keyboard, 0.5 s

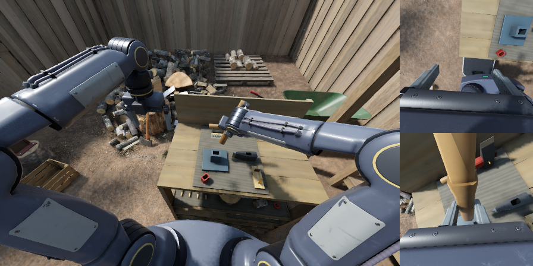R 143 456 473, 7 78 62, 90 22 -38, 31. L -169 320 357, 0 100 0, 99 0 -11, 110. Base. Camera 664, 0 71 70, 100 0 0

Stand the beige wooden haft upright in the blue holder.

R> a37 f4 s37 i10 q12 l12 x31
